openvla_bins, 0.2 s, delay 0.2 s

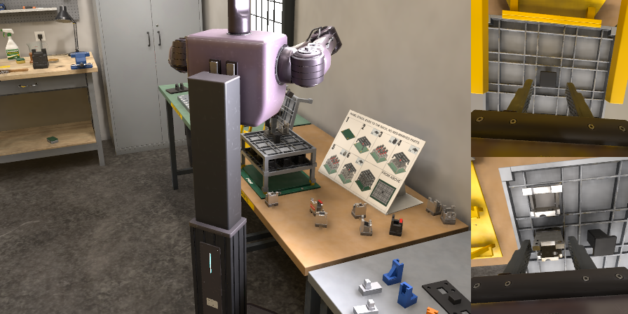R 150 -124 2002, 2 92 40, 34 37 -86, 56. L 156 -235 2292, 83 31 47, -34 -38 86, 50. Base. Camera 906, -2 -91 -41

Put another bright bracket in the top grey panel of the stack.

141 114 103 129 152 139 130 128 128 128 128 128 128 115 128 128 128
